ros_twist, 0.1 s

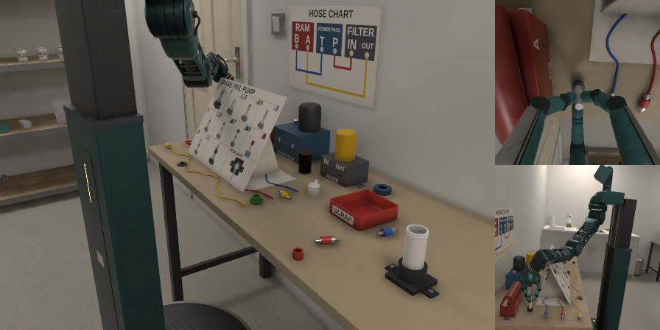R 503 377 74, 0 0 -100, -82 57 0, 9, tips 0 -11 153, 13 7 152, -11 6 153. Base. Camera -433 -1002 527, 55 75 -36, 80 -60 -2

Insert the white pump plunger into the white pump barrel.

twist: {linear: {x: 0.057, y: -0.047, z: 0.181}, angular: {x: -0.12, y: -0.05, z: 0.17}}
gripper: {position: 0.000}
thumb: {thumb_x: 0.000, thumb_y: 0.000, thumb_z: 0.000}
index: {index_x: 0.000, index_y: 0.000, index_z: 0.000}
middle: {middle_x: 0.000, middle_y: 0.000, middle_z: 0.000}
cmd_vel: {linear: {x: 0.000, y: 0.000}, angular: {z: 0.00}}
